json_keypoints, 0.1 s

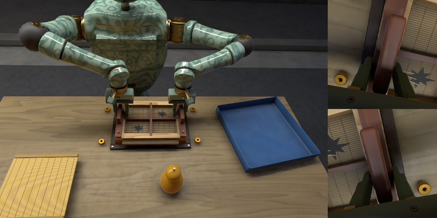R 416 -20 55, 18 0 -98, -1 -100 0, 35. L 416 236 54, 17 0 -99, -1 -100 0, 35. Base. Camera 1026 94 800, -65 7 -76, 5 100 5
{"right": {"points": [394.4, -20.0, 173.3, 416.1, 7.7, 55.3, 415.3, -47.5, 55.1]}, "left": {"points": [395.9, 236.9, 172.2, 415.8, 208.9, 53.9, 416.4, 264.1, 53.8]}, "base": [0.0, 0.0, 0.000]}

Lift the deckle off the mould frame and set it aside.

{"right": {"points": [394.7, -20.1, 180.8, 416.4, -3.1, 62.8, 416.0, -36.5, 62.6]}, "left": {"points": [395.6, 236.3, 179.6, 415.8, 218.4, 61.5, 416.2, 252.4, 61.3]}, "base": [0.0, -0.2, 0.000]}
